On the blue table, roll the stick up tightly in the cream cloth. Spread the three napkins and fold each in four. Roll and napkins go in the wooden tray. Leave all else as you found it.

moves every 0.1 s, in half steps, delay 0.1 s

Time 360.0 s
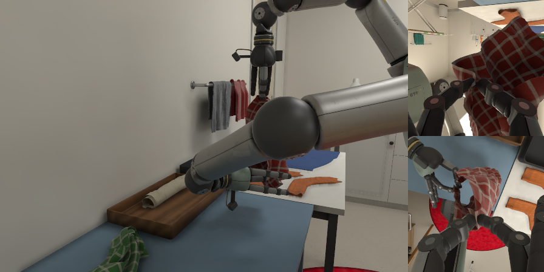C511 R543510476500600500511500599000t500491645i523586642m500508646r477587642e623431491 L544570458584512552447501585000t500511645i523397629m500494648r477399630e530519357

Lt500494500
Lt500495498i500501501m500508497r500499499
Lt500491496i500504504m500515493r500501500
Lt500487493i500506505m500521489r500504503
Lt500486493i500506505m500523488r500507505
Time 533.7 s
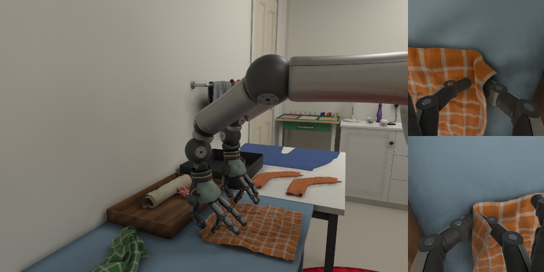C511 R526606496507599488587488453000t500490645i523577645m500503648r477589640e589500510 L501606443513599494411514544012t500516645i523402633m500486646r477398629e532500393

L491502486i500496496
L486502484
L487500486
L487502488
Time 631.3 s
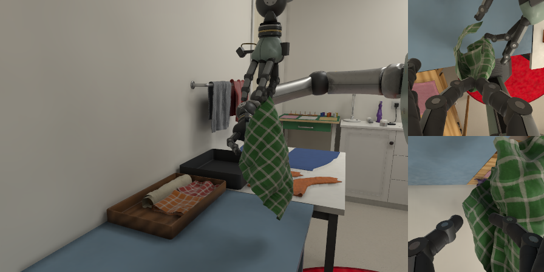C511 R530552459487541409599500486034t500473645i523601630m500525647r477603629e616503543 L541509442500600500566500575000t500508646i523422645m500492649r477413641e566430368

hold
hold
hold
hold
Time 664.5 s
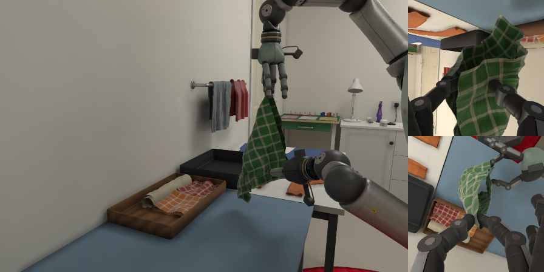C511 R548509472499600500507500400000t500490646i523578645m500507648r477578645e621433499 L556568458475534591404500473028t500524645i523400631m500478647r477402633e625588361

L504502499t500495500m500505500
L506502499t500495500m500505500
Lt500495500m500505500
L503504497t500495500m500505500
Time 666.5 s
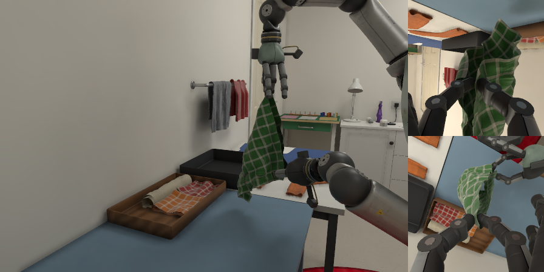C511 R548509472499600500507500400000t500490646i523578645m500507648r477578645e621433499 L558568457475534591404500473000t500509646i523408637m500493648r477408638e627588360

Li500507504r500504503
Li500507504r500502502
L500500498500502500500i500507504r500502501
R506502501498494500500 L492498493498508500500i500507504e440502470
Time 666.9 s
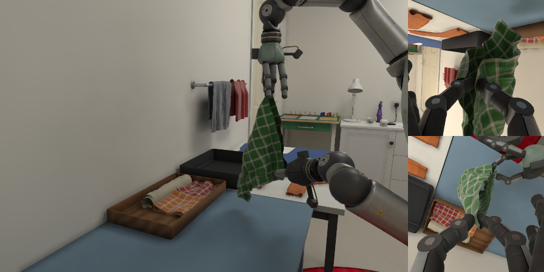C511 R548509472499600500507500400000t500490646i523578645m500507648r477578645e621433499 L558568457475534591404500473000t500509646i523416642m500493648r477411640e626588359

R507504503498486500500 L483494487496514501500r500499499e395498447
R509506504498480502500 L473490479494520499500e361486431
R513506503497476503500 L468488474494526499500e349470426
R515506503497476503500 L469484472494528499500e361454431
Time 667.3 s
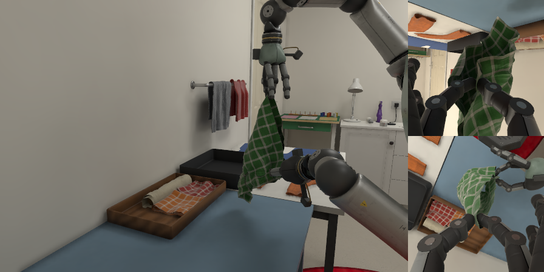C511 R549509473498600498519499402000t500490646i523578645m500507648r477578645e623433502 L553566453486537592401499485000t500509646i523421645m500493648r477416643e600585345

R517508505497476503500 L476482472492528500500e375446441
R520508506497476505500 L478482472492528500500e391440449
R520510506497476503500 L480480472492526500500e403434455
R520512506497478503500 L484478471486522501500e405426459
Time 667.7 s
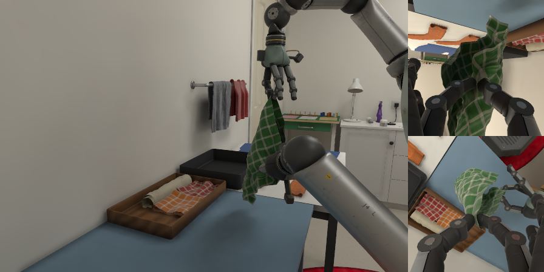C511 R552511474496600495537497407000t500490646i523578645m500507648r477578645e627433507 L547563447506543590400500507000t500509646i523422645m500493648r477416643e577572333

R521514504495478503500 L487478468480516502500e409420468
R524516505494478501500 L489474468476514503500e415414473
R526520505494478501500 L491472467476514501500e420410480
R528522504494478501500 L493472465476514501500e427408485
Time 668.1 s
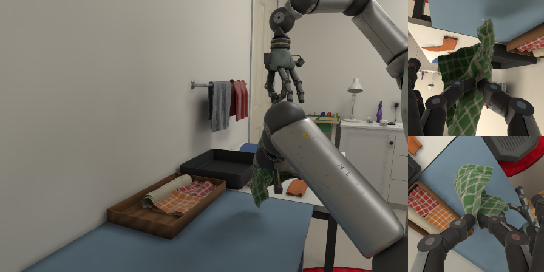C511 R556514474496600491552494415000t500490646i523578645m500507648r477578645e630434514 L544557439516556581402500519000t500509646i523422645m500493648r477416643e559554326

R528524504497478503500 L495472464474514503500e436404487
R529524504497480503500 L499470465474514503500e442394486
R531526502494480501500 L501468467476514503500e450386486
R533526501494478501500 L504472471476514501500e458390495
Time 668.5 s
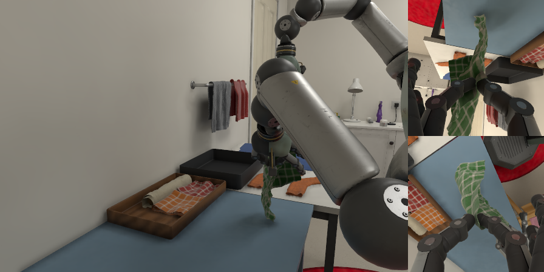C511 R562519475496599487565493425000t500490646i523578645m500507648r477578645e634436520 L543551431522571567404503529000t500509646i523422645m500493648r477416643e547531322

R533524499494478501500 L505472476476514503500e464396504
R532524497496482501500 L510474481477512505500e468396511
R532524497496486501500 L515474483475510505500e473400518
R536522495494488501500 L519474482475508505500e482402520
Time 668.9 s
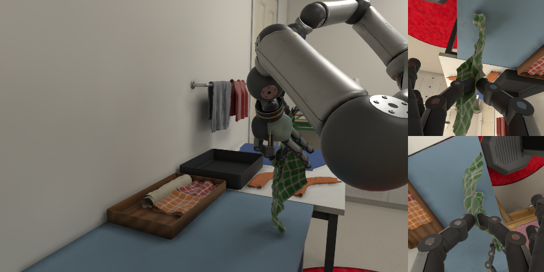C511 R568524474498599483576491436000t500490646i523578645m500507648r477578645e637439525 L545546425526583550407507537000t500509646i523422645m500493648r477416643e541509323

R537524492494488501500 L525476482475508507500e488398521
R539524492496488499500 L530476479473508508500e491402526
R543524491496488499500 L534476478473508508500e496404531
R545524489494488499500 L536478478473508508500e501406533
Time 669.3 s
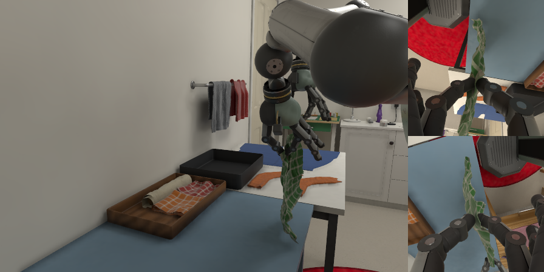C511 R576529472499598479582489443000t500490646i523578645m500507648r477578645e640441530 L550540420524592531409510540000t500509646i523422645m500493648r477416643e539488327

R544524487494488499500 L538478478475508507500e507412533
R540524487496488501500 L539480482477508507500e507424533
R536520488496490501500 L536484484480506504500e507438533
R525514491 L524490489486504503500e507454525
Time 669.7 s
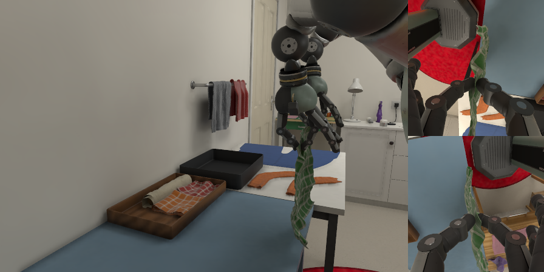C511 R585534469501597476587487452000t500490646i523578645m500507648r477578645e643444534 L557536415520597512411512543000t500509646i523422645m500493648r477416643e541471333

R515510495500496498500 L515496493490502502500e506470517
hold
R503502497500500500500 L504500499
hold
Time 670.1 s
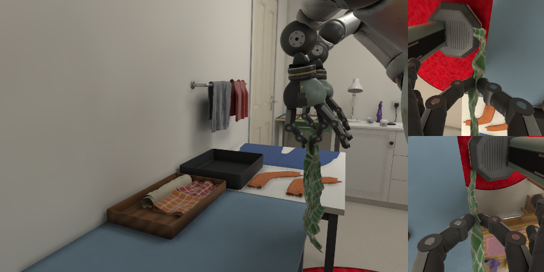C511 R587536468502597475588486454000t500490646i523578645m500507648r477578645e643445534 L560535414518598506411514543000t500509646i523422645m500493648r477416643e541468335

hold
R502500502
hold
hold
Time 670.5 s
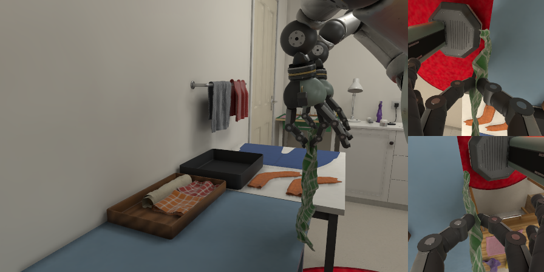C511 R587535468502597475587486454000t500490646i523578645m500507648r477578645e644445534 L560535414519598506411514543000t500509646i523422645m500493648r477416643e541468335

hold
hold
L502502500
hold
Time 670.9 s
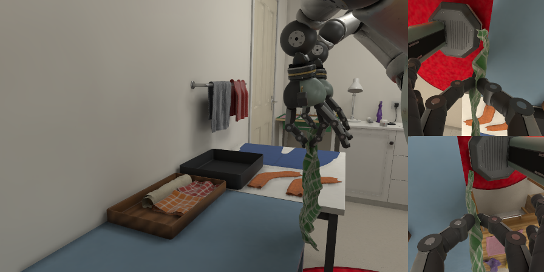C511 R587535468502597475587486454000t500490646i523578645m500507648r477578645e644445534 L560535414519598506411514543000t500509646i523422645m500493648r477416643e541468335

hold
hold
hold
hold
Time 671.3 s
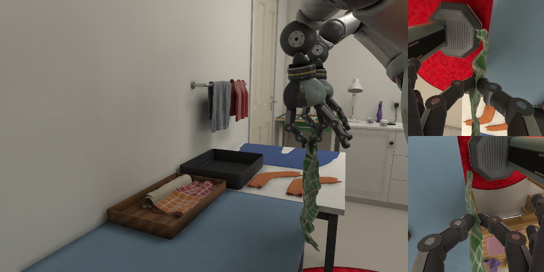C511 R587535468502597475587486454000t500490646i523578645m500507648r477578645e644445534 L560535414519598506411514543000t500509646i523422645m500493648r477416643e541468335

hold
hold
hold
hold
